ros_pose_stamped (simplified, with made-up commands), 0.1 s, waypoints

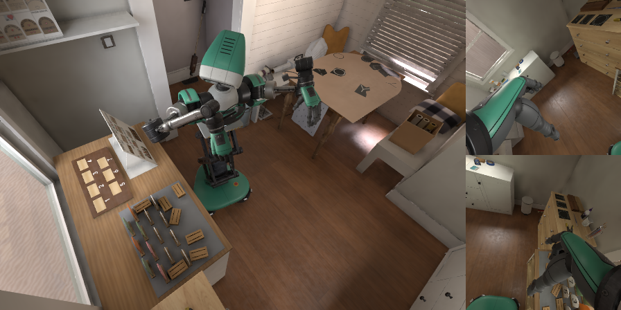R 481 -190 536, -7 28 -96, 96 -23 -14, 72, tips 15 -12 123, 15 105 124, 6 44 75, -10 40 66, -21 39 60. L 447 196 593, 1 0 -100, -100 0 -1, 96, tips 15 12 123, 21 -106 124, 4 -106 125, -13 -107 122, -28 -104 102. Base. Camera 966 -472 1268, -52 32 -79, 45 89 6
right_pose: {position: {x: 0.4805, y: -0.1901, z: 0.5361}, orientation: {x: -0.783, y: -0.605, z: -0.059, w: 0.134}}
right_gripper: {position: 0.0718}
right_thumb: {thumb_x: 0.0151, thumb_y: -0.0123, thumb_z: 0.1230}
right_index: {index_x: 0.0151, index_y: 0.1054, index_z: 0.1237}
right_middle: {middle_x: 0.0061, middle_y: 0.0436, middle_z: 0.0745}
right_ring: {ring_x: -0.0099, ring_y: 0.0402, ring_z: 0.0660}
right_little: {little_x: -0.0211, little_y: 0.0386, little_z: 0.0601}
left_pose: {position: {x: 0.4469, y: 0.1958, z: 0.5932}, orientation: {x: -0.707, y: 0.707, z: -0.001, w: 0.003}}
left_gripper: {position: 0.0960}
left_thumb: {thumb_x: 0.0150, thumb_y: 0.0120, thumb_z: 0.1231}
left_index: {index_x: 0.0211, index_y: -0.1057, index_z: 0.1242}
left_middle: {middle_x: 0.0040, middle_y: -0.1062, middle_z: 0.1253}
left_ring: {ring_x: -0.0125, ring_y: -0.1069, ring_z: 0.1215}
left_little: {little_x: -0.0281, little_y: -0.1044, little_z: 0.1022}
base: {forward: 0.0000, left: 0.0000, turn_left: 0.000}

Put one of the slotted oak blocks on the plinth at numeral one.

right_pose: {position: {x: 0.5028, y: -0.2126, z: 0.4861}, orientation: {x: -0.854, y: -0.405, z: -0.122, w: 0.303}}
right_gripper: {position: 0.0717}
right_thumb: {thumb_x: 0.0149, thumb_y: -0.0120, thumb_z: 0.1231}
right_index: {index_x: 0.0159, index_y: 0.1056, index_z: 0.1242}
right_middle: {middle_x: 0.0062, middle_y: 0.0434, middle_z: 0.0751}
right_ring: {ring_x: -0.0095, ring_y: 0.0402, ring_z: 0.0666}
right_little: {little_x: -0.0218, little_y: 0.0391, little_z: 0.0606}
left_pose: {position: {x: 0.4476, y: 0.1958, z: 0.5920}, orientation: {x: -0.707, y: 0.707, z: 0.000, w: 0.000}}
